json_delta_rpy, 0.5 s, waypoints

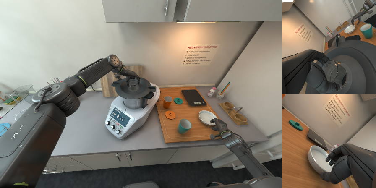R 416 -563 77, 43 -18 -88, 81 -35 47, 27, tips 13 20 104, 18 60 105, 3 59 105, -10 63 102, -23 60 92. L 653 -21 315, 2 -8 -100, -25 96 -8, 53, tips 12 -7 104, 20 -73 105, 5 -72 105, -9 -36 47, -18 -35 43. Base. Head -7 43. Camera 137 -12 705, 72 -9 -68, -12 -99 0

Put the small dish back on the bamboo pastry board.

{"right": {"position": {"x": -3.8, "y": 2.3, "z": 8.6}, "rotation": {"roll": 0.1, "pitch": 0.0, "yaw": 0.0}, "thumb": {"thumb_x": 0.0, "thumb_y": -0.4, "thumb_z": 0.1}, "index": {"index_x": 0.0, "index_y": -0.4, "index_z": 0.0}, "middle": {"middle_x": 0.0, "middle_y": 0.1, "middle_z": 0.0}, "ring": {"ring_x": -0.1, "ring_y": -4.1, "ring_z": 0.0}, "little": {"little_x": -0.1, "little_y": 0.6, "little_z": 0.0}}, "left": {"position": {"x": -0.8, "y": -0.2, "z": -0.6}, "rotation": {"roll": 0.0, "pitch": 0.1, "yaw": -0.1}, "grip": 0.47, "thumb": {"thumb_x": 4.1, "thumb_y": -38.8, "thumb_z": -11.0}, "index": {"index_x": -1.3, "index_y": 19.2, "index_z": -2.6}, "middle": {"middle_x": -0.3, "middle_y": 20.1, "middle_z": -4.5}, "ring": {"ring_x": -0.1, "ring_y": -0.2, "ring_z": -0.1}, "little": {"little_x": 0.3, "little_y": 0.0, "little_z": -0.1}}, "base": {"forward": 0.1, "left": 0.0, "turn_left": 0.0}, "head": {"pan": 0.1, "tilt": 0.0}}
